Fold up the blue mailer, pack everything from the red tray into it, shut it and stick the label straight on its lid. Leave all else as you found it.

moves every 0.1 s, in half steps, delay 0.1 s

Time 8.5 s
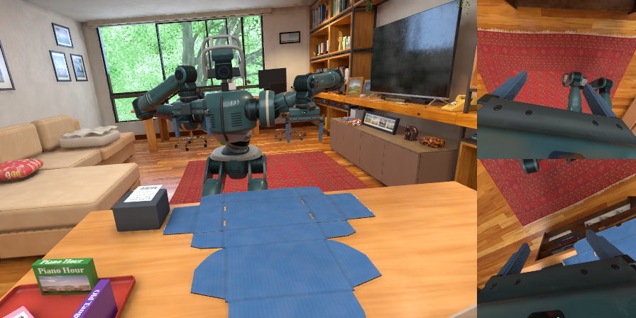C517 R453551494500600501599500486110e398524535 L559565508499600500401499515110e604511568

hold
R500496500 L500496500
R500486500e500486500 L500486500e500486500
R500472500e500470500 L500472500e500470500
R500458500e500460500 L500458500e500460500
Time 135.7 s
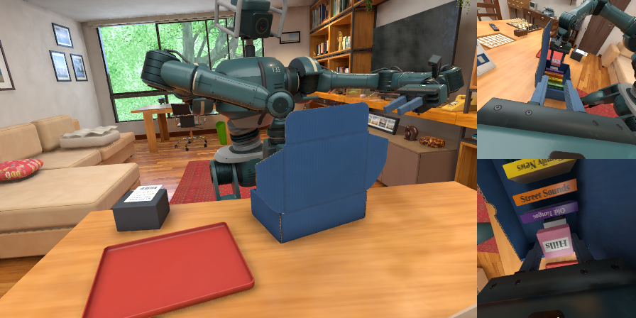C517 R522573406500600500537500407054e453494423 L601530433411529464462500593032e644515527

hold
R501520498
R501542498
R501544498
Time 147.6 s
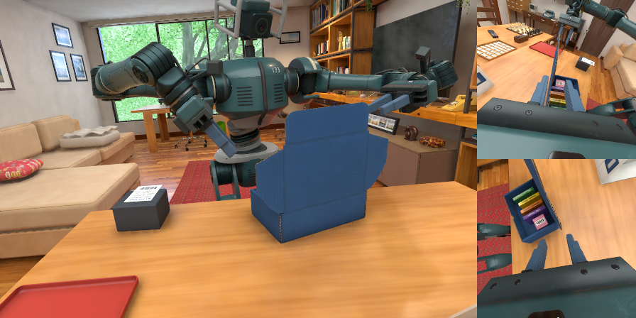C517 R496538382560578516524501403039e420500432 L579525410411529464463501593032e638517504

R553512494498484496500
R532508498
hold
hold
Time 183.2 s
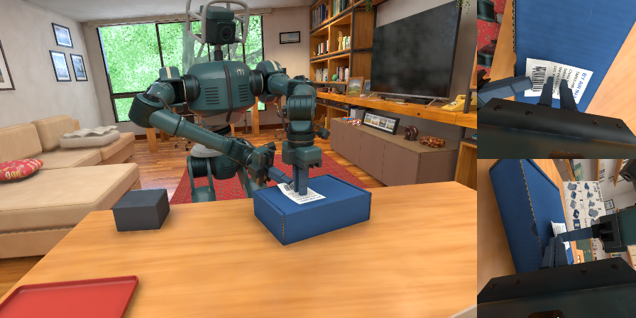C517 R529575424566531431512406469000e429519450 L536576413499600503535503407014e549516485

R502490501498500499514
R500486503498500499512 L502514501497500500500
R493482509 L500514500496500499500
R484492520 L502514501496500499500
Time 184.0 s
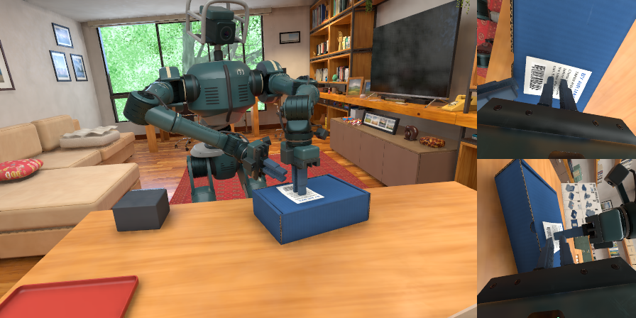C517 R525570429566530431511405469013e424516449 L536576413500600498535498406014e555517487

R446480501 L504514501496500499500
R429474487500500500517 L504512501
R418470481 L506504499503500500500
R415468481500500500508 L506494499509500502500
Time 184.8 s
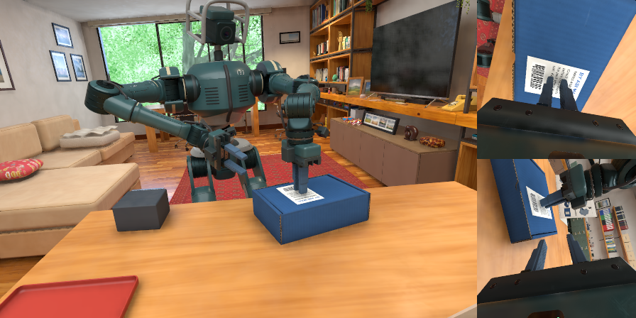C517 R497559426566530431511405469040e394507456 L536574413500600500535500406023e553515486

R500502500 L501508498
L500510500
L499510502
L500510500
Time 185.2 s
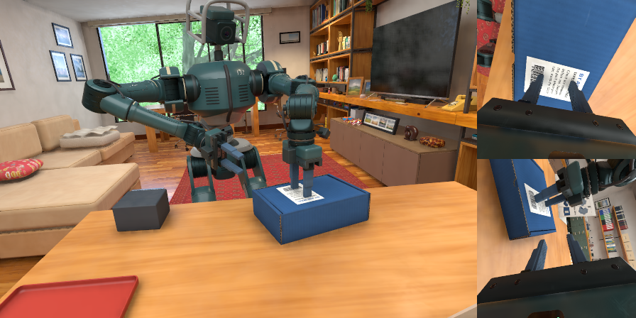C517 R496559425566530431511405469040e394507456 L536575413499600501535502406050e552516486

L500512500
L500516500
L500516500500500500500
L500516500497500498500
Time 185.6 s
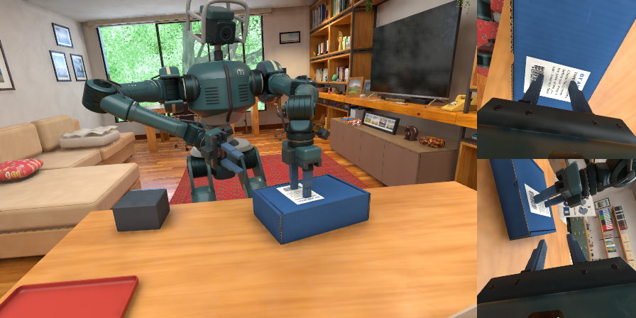C517 R496559426566530431511405470040e394507456 L536576413500600500535501406049e552516486

L500514500496500499500
L502512501497500500500
L500504500500500500500
L500494500504500501500
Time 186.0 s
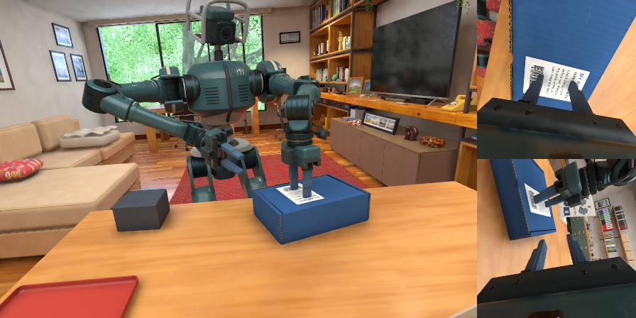C517 R496559425566530431511405469040e394507456 L536576413501600498535497407049e554516486

L500490500
L500488500502500501519
hold
L500500500502500501536
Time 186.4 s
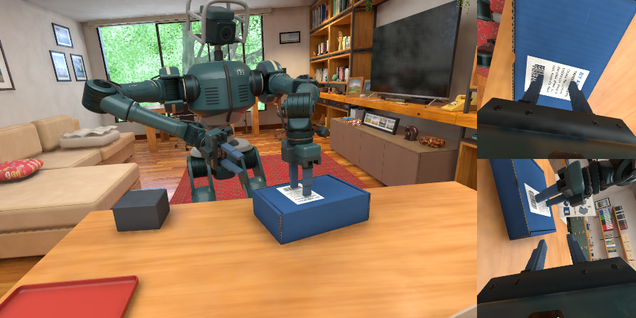C517 R496559425566530431511405469040e394507456 L536574413500600500535500407052e553516486

hold
L500504500502500501500
L500506500
L500508500
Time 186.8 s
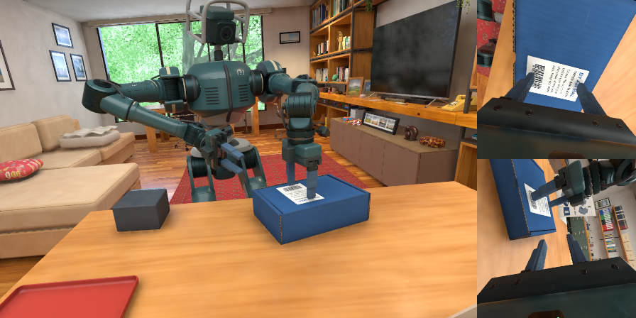C517 R496559425566530431511405469040e394507456 L536574413499600501536501407088e552516486

R500500500 L500510500
L500510500
L500512500
L500516500
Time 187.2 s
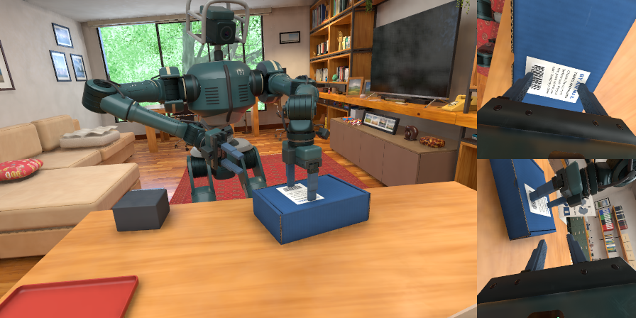C517 R496559426566530431511405469040e394507456 L536575413499600501536501407087e552516486

L500516500500500500500
L499516502498500499500
L499514502496502499500
L499514502496502499500
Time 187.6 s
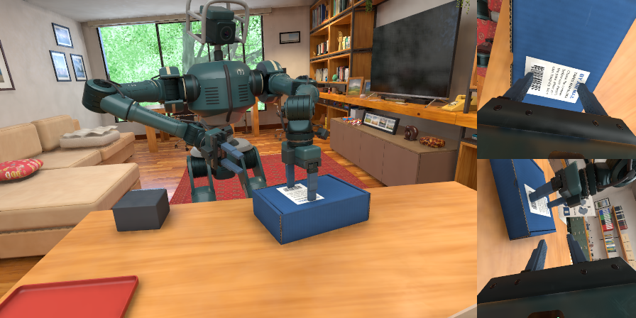C517 R496559426566530431511405469040e394507456 L536576413501600498536498407087e555516486

hold
hold
hold
hold
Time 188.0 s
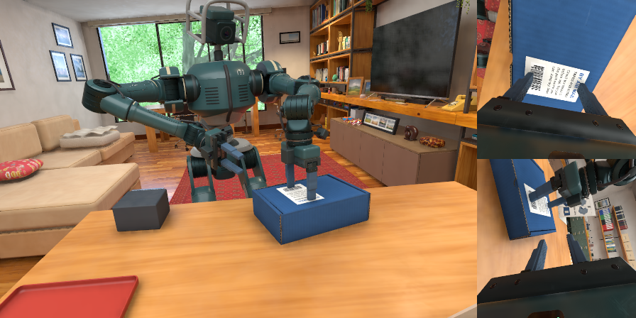C517 R496559425566530431511405469040e394507456 L536576413501600497535497406087e555516487

hold
R501500498
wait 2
L500488503
R500502497 L503458502
L514424508
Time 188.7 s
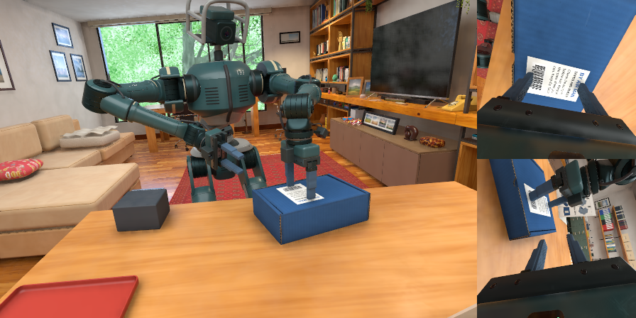C517 R496559425566530431511405469040e394507456 L536574413501600498535497406088e556516487

L524410521
R502500501 L546424542
L564444558
L575456567500500500500
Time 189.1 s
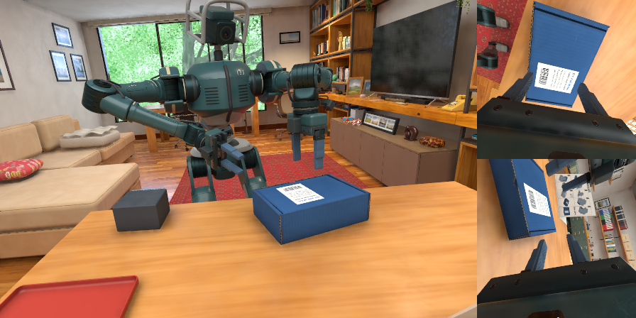C517 R496559425566530431511405469040e394507456 L543557420501600496535496406088e567508490

L573460568
L561468558
L546476544
L525488523
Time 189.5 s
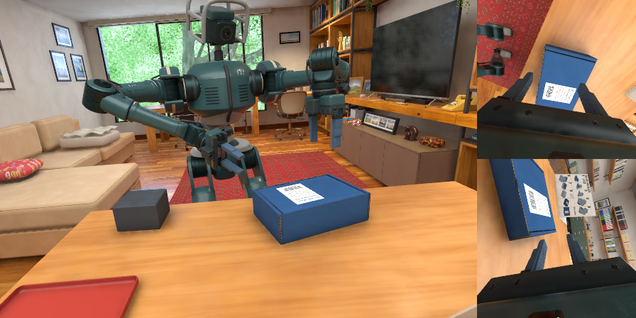C517 R496559425566530431511405469040e394507456 L559548434501600496535496406088e588505504

hold
hold
L500502500
hold
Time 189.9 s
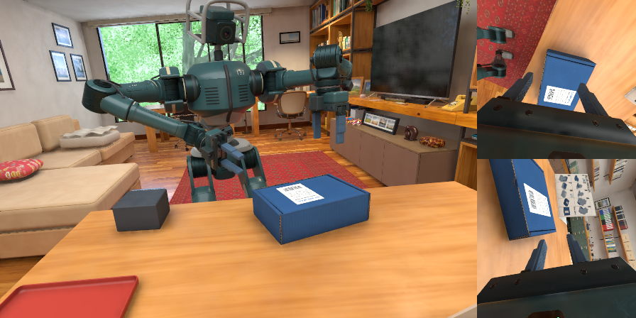C517 R496559425566530431511405469040e394507456 L560547435501600496535496406088e589504505

L502502501
hold
hold
hold
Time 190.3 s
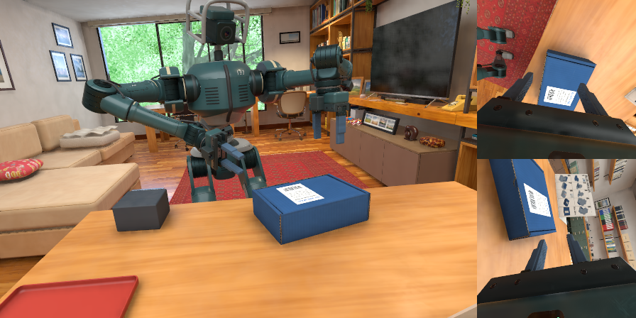C517 R496559425566530431511405469040e394507456 L560548435501600497535496406088e589505505

hold
hold
hold
hold
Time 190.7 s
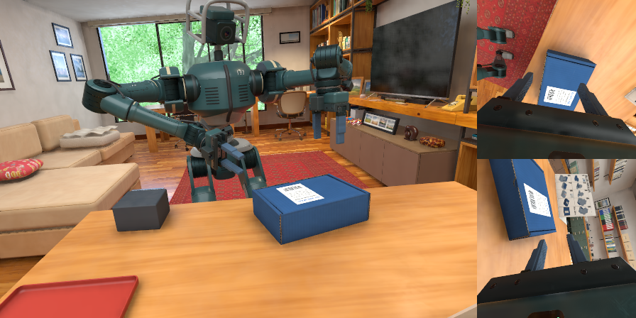C517 R496559425566530431511405469040e394507456 L560548435501600497535496406088e589505505

done
